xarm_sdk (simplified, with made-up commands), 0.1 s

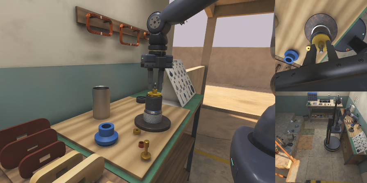R 455 3 166, -1 0 -100, -65 -76 0, 28. Base. Camera 237 497 281, 50 -83 -25, -85 -52 4
arm.set_servo_cartesian([455.1, 2.6, 166.3, 179.8, 0.2, -40.8])
arm.set_gripper_position(215)
base.move(0.0, 0.0, 0.0)

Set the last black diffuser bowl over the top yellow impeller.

arm.set_servo_cartesian([455.7, 1.1, 190.8, 179.7, 0.2, -41.3])
arm.set_gripper_position(524)
base.move(0.0, 0.1, 0.0)
